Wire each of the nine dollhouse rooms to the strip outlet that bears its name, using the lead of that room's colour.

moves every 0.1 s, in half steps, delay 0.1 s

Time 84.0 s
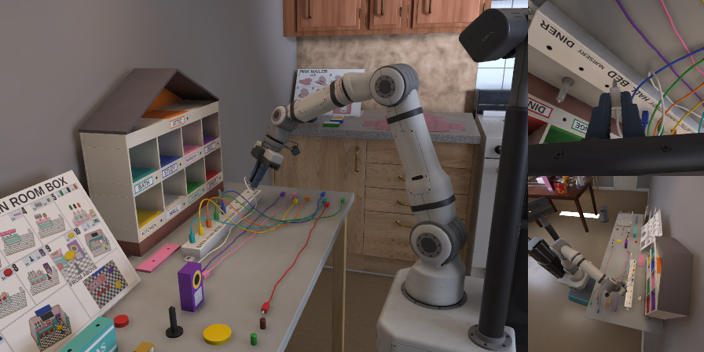C518 R487616595450586492543517411011e582535542

R450510460471520535500
R448512470471522535500
R448512479472522534500
R457508488479518528500
R470506493484512521500
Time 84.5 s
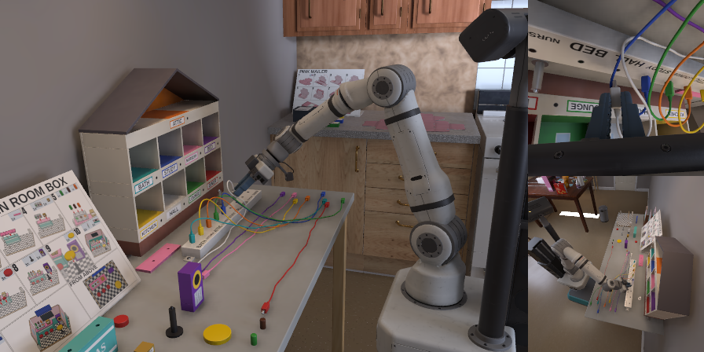C518 R474619587424564486522504402011e580535542

R486502498
R496500500497502503500
R500498500
hold
hold
hold
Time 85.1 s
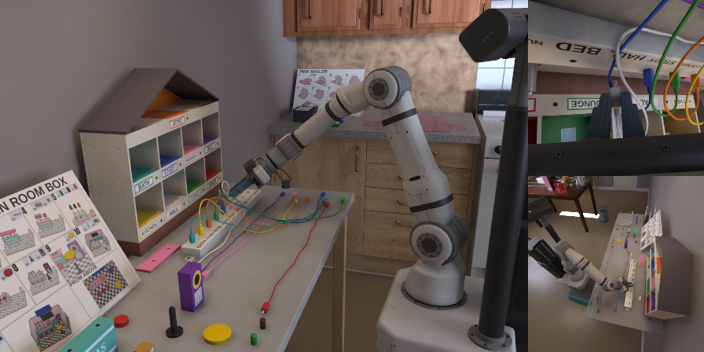C518 R471620587420558485518500402011e578536544

R486498511
R472500523
R472510525
R483516519
R492518512501502503500
